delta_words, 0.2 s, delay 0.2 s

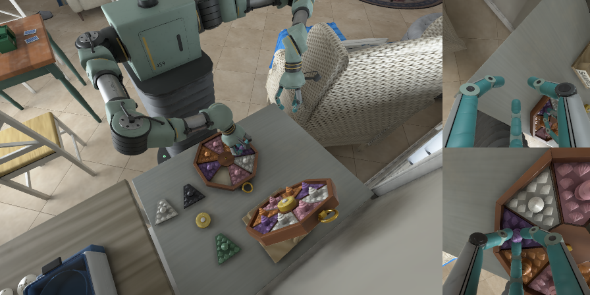R 63 727 446, 36 93 4, -92 37 -14, 15, tips 0 -15 146, 14 8 145, -13 8 145. L 271 628 583, 12 93 -36, 29 -38 -88, 46, tips 0 31 146, 27 -16 147, -27 -16 147. Base. Camera 763, -3 85 52, 100 3 0

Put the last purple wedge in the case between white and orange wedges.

R up 14 near 1 open 5t500497500i503502500m497502500 L right 0 close 1t500500500i499500500m500500500 B500500500
